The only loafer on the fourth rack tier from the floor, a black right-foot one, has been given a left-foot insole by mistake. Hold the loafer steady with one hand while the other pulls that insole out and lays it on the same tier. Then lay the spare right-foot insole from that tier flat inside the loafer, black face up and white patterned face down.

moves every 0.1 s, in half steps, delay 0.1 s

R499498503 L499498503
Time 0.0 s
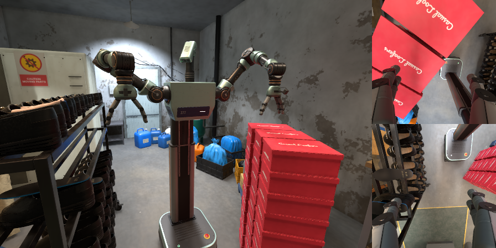C512 R440533427500600500593500536126t500425646i512574647m488574647e393465491 L624533494500600500407500464126t500575645i512426647m488426647e613447568

R499492503 L499492503
R499478503e502478499 L499478503e499482498
R500464504e502464499 L502464504e502464499
R500456504e501456497 L502456504e501456497
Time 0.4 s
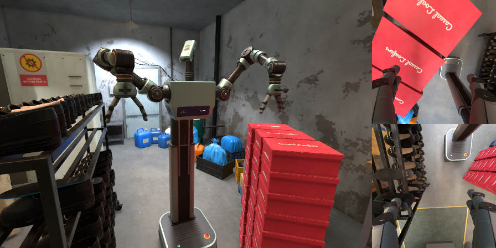C512 R440529427500600500593500536126t500425646i512574647m488574647e394461491 L624529494500600500407500464126t500575645i512426647m488426647e612443568

R500460504e501458497 L500462504e503458497
R499470503e501468497 L499472503e501468497
hold
hold
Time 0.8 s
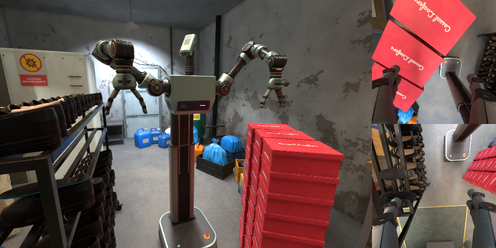C512 R440523427500600500593500536126t500425646i512574647m488574647e393455491 L624523494500600500407500464126t500575645i512426647m488426647e613437568

hold
hold
hold
R501486502496498500500t500506500i500494500m500494500 L500498504497496503500t500493500i500507500m500507500
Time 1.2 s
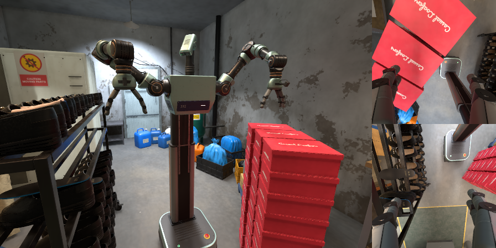C512 R440523427500600501593500536126t500425646i512574647m488574647e393455491 L624523494500600500407500464126t500575645i512426647m488426647e613437568

R502472499488496499500t500509501i500495501m500495501 L497498503495490509500t500488500i500512500m500512500
R505444496477492497500t500509503i500493502m500493502 L497500503490480516500t500488500i500512500m500512500
R504418494468486493500t500500499i500499499m500499499 L498502505487472524500t500490500i500511500m500511500
R498400495461482487500t500501499i500498499m500498499 L496502506486466531500t500493500i500511500m500511500
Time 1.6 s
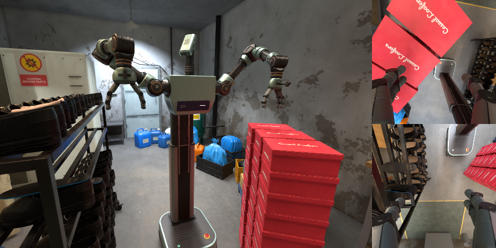C512 R441512425503599486591503541117t500433647i512567648m488567648e391456497 L623524493489599493413487452105t500562646i512439647m488439647e621445575

R489396496459482483500t500500498i500499499m500499499 L493502503486464533500t500495500i500511500m500511500
R483406486459482482500t500502499i500497499m500497499 L490502498486464533500t500495500i500511500m500511500
R478420475460480481500t500503500i500496500m500496500 L490502492490468531500t500494500i500511500m500511500
R484440461465482481500t500510502i500492502m500492502 L490502487494470529500t500493500i500511500m500511500
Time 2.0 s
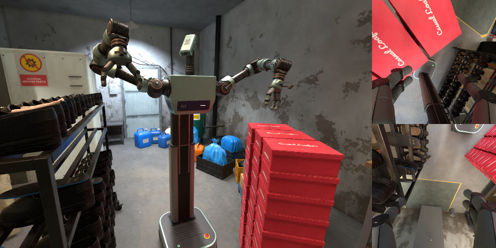C512 R438492422520589459585506553112t500435646i512564647m488564647e380475499 L621524493469593478434463435086t500555646i512452647m488452647e633465584

R495456445469484481500t500499500i500499500m500499500 L490502487495472528500t500492500i500511500m500511500
R504466441472484482500t500503501i500496501m500496501e510600425 L491502489495474528500t500491500i500512500m500512500
R512476448476486487500t500513501i500489501m500489501e524600414 L494502492498478525500t500491500i500512500m500512500
R519486454483490488500t500504500i500498500m500498500e535582418 L496500491501482522500t500491500i500512500m500512500
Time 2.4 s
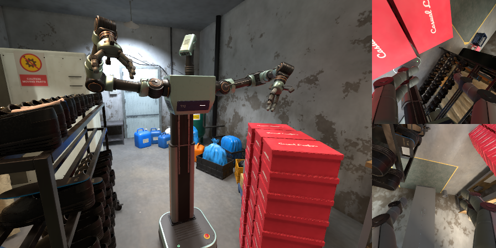C512 R439484409536575445579507561101t500440647i512558648m488558648e381496484 L619525489456584469456450425063t500545646i512466647m488466647e640489586

R517492455487492491500t500512500i500492500m500492500 L494498492500484520500t500491500i500513500m500513500e512586483
R523502444486492489500t500491498i500508498m500508498 L490496483502480523500t500489500i500512500m500512500e515638465
R536512424485490487500 L488494468505474531500t500488500i500506500m500506500e508648441
R545526411484488485500i500508499m500508499e554564440 L489494457510470537500t500487500i500505500m500505500e496632420
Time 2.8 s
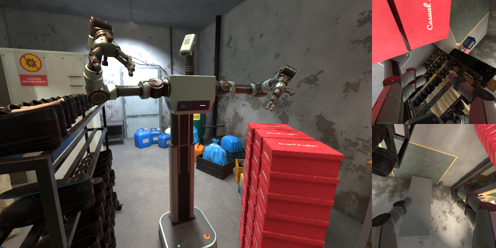C512 R445485396546566441575506566101t500441646i512559647m488559647e390508471 L617524485447576463478445419038t500533646i512479647m488479647e642511579

R546542409484488485500e550564455 L488494446513468538500t500487500e485620406
R540554418485492487500 L485492443517470536500t500492498i500508498m500508498
R535562427485494487500 L480488441521472537500t500496500i500501500m500501500
R530568436483496488500 L477486440526472537500t500498500i500499500m500499500
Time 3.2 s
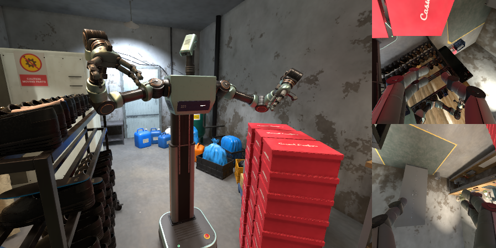C512 R455496377557555439570506571108t500437646i512562647m488562647e398521464 L614522472436565458511454412021t500522645i512484646m488484646e638532558

R525578438483498488500 L476486438527474536500
R519586445481498487500 L475488436528476533500
R513594452476500487500 L474488433531476534500t500499500
R505592463474504486500 L471490432533476533500
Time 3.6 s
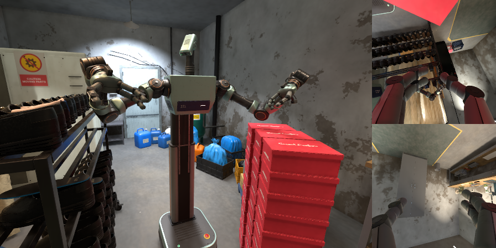C512 R460514364562540433570510571108t500437646i512562647m488562647e399531468 L609519457428556459537481409022t500521646i512481647m488481647e629540536

R497588475474508486500 L470492435533478533500
R490582487471512485500 L467494434532478532500
R485574500469514486500 L466496434534478531500
R487560510472514486500 L463500433535478533500
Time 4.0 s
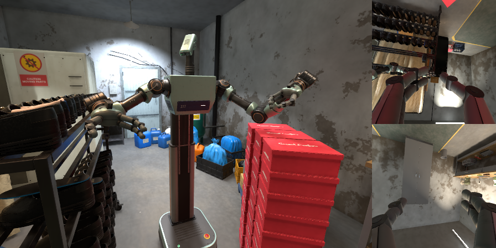C512 R458532360560518422576516563108t500437646i512562647m488562647e395539479 L602518442422548460552515416022t500520646i512481647m488481647e620541520

R494538516474512487500 L462504432534478531500
R498528521476514487500 L461506430535476533500
R495524522479516488500 L461506430532476532500
R487524524482516489500 L461510434532476532500
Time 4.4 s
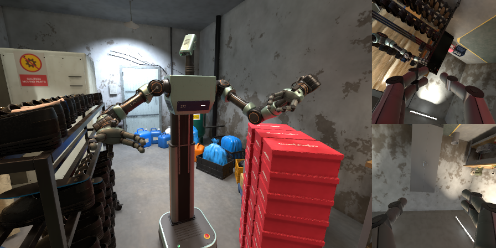C512 R457539363553501416583518553108t500437645i512562647m488562647e394543485 L594519428418540459556544430022t500520646i512481647m488481647e613541512

R479526527484520490500 L457512436532476532500
R470530531487524491500 L456512439532474532500
R464534532488528492500 L458512442529476531500
R456538533491530495500 L460514446528476531500
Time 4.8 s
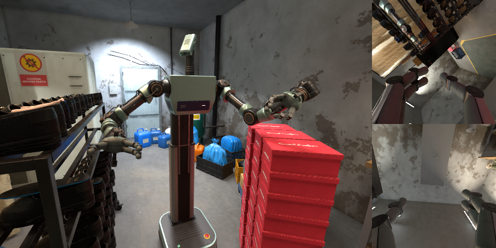C512 R451545368539488409591517537108t500437645i512562647m488562647e394547492 L585522414418531453553571454022t500520646i512481647m488481647e604542505

R449540539492532497500 L458516447526474532500
R448542546493538494500 L460518450526474532500
R449546556492544493500 L459520453525472535500
R452548564494550492500 L462520460524472538500
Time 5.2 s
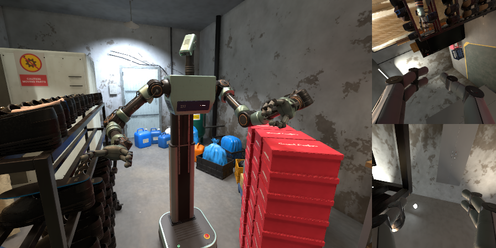C512 R438556377510481402599514507108t500437645i512562647m488562647e395554504 L575526400422521442538591482022t500520646i512481647m488481647e593546502

R455552569496558491500 L465524467520470539500
R459556565499560489500 L473524475517470538500
R470558555503558488500 L481524482514474535500
R479564545509558485500 L486522489511478528500
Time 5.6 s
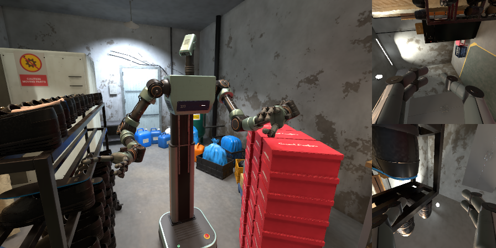C512 R428569390467482407594507466108t500437645i512562647m488562647e412570516 L569531393431509428512599500022t500520646i512481647m488481647e583554505

R487570530512556483500 L493516494506486517500
R490572516516552482500 L498506501502492510500
R488572503517548479500
R488560497513538481500
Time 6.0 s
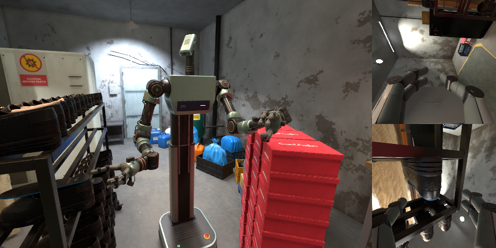C512 R424585395433498426574501433108t500437645i512562647m488562647e435579512 L568534392436505424503600504022t500520646i512481647m488481647e580558508

R490538498508524488500
R494518501504512494500
R496504502503504497500
R499498503
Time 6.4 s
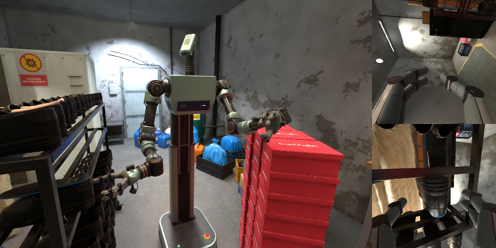C512 R423591394425505435566500425108t500437645i512562647m488562647e440579507 L568533392436505424503600504022t500520646i512481647m488481647e580558508

hold
hold
hold
hold
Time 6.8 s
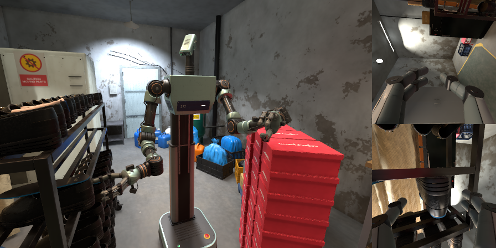C512 R423591394425505434566500425108t500437645i512562647m488562647e440579507 L568534392436505424503600504022t500520646i512481647m488481647e580558508

R500494504 L500496504
R500494504
hold
hold
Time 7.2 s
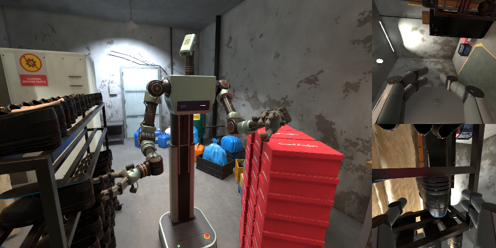C512 R423590394425505434566500425108t500437645i512562647m488562647e439579507 L568533393436505424503600504022t500520646i512481647m488481647e580558508

hold
R497498499
R489496494
R476496487500498500500
R466496478500496500500
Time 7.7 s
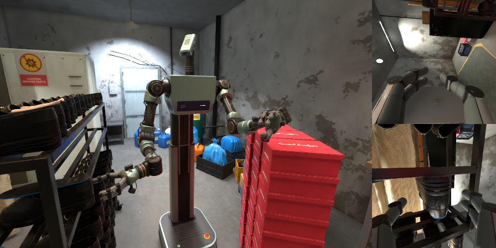C512 R420590392425505434566500425108t500437645i512562647m488562647e437578506 L568533393436505424503600504022t500520646i512481647m488481647e580558508

R456498472
R451500470t500507500i500496500m500496500
R454500471
R460500474i500495500m500495500
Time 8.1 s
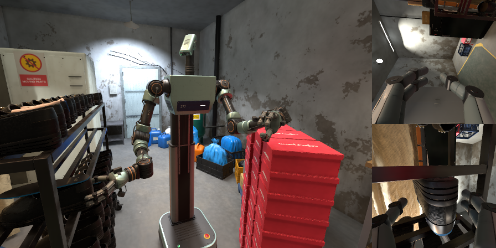C512 R411591386426505433567500426101t500442646i512560647m488560647e430575500 L568533392436505424503600504022t500520646i512481647m488481647e580558508

R467498480t500502500i500495500m500495500
R474498486t500505501i500494501m500494501
R482498490t500499500i500498500m500498500
R489498496t500505501i500494501m500494501
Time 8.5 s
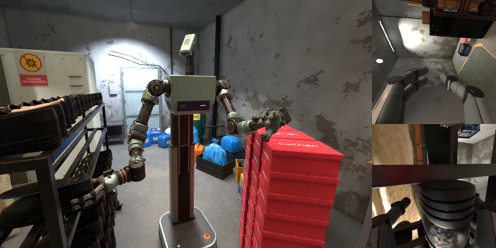C512 R404591381426505433567500426092t500445646i512554647m488554647e427573497 L568533393436505424503600504022t500520646i512481647m488481647e580558508

Rt500517500i500485500m500485500
Rt500502500i500498500m500498500
R501498502t500498499i500504499m500500499
Rt500491499m500496499
